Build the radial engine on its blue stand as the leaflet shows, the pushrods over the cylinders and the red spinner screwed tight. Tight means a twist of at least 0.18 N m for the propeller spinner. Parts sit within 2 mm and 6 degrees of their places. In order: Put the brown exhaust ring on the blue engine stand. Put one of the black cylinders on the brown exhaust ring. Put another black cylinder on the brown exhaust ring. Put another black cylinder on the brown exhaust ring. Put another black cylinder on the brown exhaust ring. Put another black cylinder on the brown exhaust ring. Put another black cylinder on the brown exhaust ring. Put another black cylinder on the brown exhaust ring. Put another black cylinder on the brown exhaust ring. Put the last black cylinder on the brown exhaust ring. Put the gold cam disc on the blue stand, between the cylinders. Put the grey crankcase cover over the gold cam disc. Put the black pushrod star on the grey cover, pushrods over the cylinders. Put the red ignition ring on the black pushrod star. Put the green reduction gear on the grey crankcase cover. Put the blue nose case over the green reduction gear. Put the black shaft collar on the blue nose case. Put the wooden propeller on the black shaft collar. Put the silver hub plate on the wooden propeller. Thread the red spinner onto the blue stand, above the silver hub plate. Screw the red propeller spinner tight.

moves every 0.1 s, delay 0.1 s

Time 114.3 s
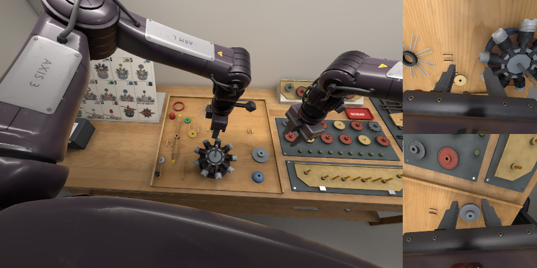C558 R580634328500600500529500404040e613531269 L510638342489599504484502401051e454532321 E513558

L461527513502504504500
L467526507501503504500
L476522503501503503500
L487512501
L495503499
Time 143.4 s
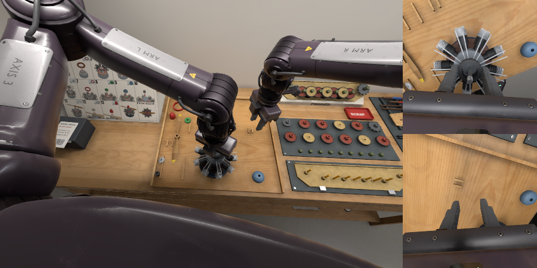C558 R553634344500600500529500404036e590530288 L514632315508599513584500446042e443533322 E513558

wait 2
L500500499
L500502499
L500504499
L499504499
L499502499
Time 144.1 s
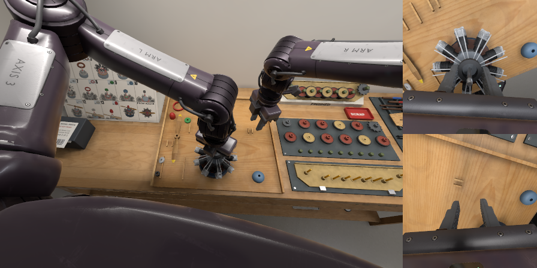C558 R553634344500600500529500404036e590530288 L514634315508599513584500446042e444533322 E513558

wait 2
L498501499
L497501499
L499501499
L502500499
L501499499
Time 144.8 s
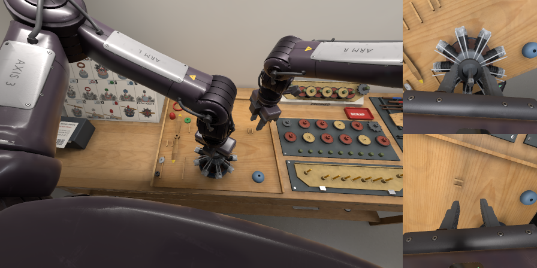C558 R553634344500600500529500404036e590530288 L514634315508599513584500446042e444534322 E513558

L499500499
L499500499500500500500
hold
hold
L499501499
L499504499
